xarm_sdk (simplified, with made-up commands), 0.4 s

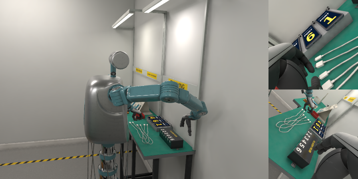R 492 -230 211, 0 12 -99, 1 99 12, 96, tips 15 -12 123, 21 106 124, 4 106 125. L 333 400 51, 10 1 -100, -99 -6 -10, 4, tips 18 -33 106, 18 -61 107, 6 -43 74. Base. Camera -129 -1305 706, 23 95 -19, 97 -23 2
right.set_servo_cartesian([492.2, -230.2, 211.5, 173.4, 0.1, 179.4])
right.set_gripper_position(850)
right.move_thumb(15.0, -12.0, 123.1)
right.move_index(21.2, 105.6, 124.2)
right.move_middle(4.0, 106.3, 125.3)
left.set_servo_cartesian([332.8, 400.4, 50.6, -174.4, 0.1, -86.8])
left.set_gripper_position(34)
left.move_thumb(17.7, -33.3, 106.1)
left.move_index(18.1, -61.0, 107.4)
left.move_middle(6.2, -43.3, 74.3)
base.move(0.0, 0.0, 0.0)

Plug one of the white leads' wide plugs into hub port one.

right.set_servo_cartesian([492.6, -230.2, 211.2, 173.4, 0.1, 179.4])
left.set_servo_cartesian([335.0, 387.8, 2.8, -175.1, 0.2, -87.6])
left.move_thumb(17.7, -33.2, 106.1)
left.move_index(18.4, -60.6, 107.2)
left.move_middle(5.9, -43.4, 74.9)
base.move(-0.1, 0.1, 0.0)
